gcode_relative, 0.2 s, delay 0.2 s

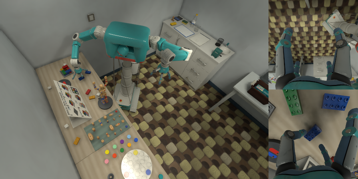R 256 -501 65, -1 1 -100, 57 82 0, 52, tips 0 -33 123, 96 0 108, 0 33 123, -95 0 110. L 431 352 517, 0 0 -100, -1 -100 0, 126, tips 0 73 123, 73 0 123, 0 -73 123, -73 0 123. Base. Camera 1119 218 1321, -54 -4 -84, -19 98 7

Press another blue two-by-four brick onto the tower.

T1 G91 G1 X1.2 Y-0.5 Z-18.8 A0.0 B0.0 C0.0 S40.8
T1 M100 (thumb) 0.0 2.2 0.0
T1 M100 (middle) 0.0 -1.6 0.0
